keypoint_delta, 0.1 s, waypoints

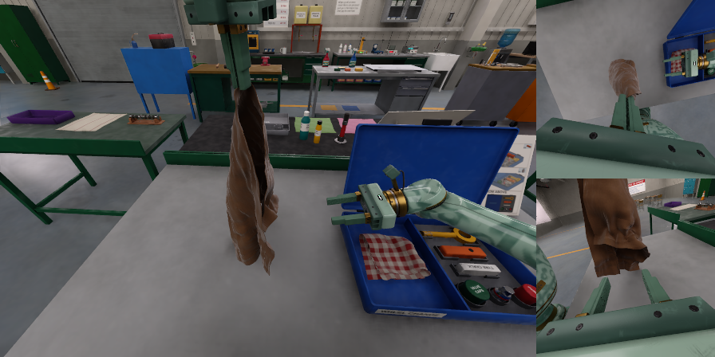R 168 367 334, -96 26 6, 6 0 100, 56. L -43 66 338, 7 99 14, 88 0 -47, 2. Base. Head 4 38. Camera 582, 0 62 79, 100 0 0

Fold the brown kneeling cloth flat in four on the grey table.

R500499500500502496501502505 L499500498498500504504501497 B500500500 E500500
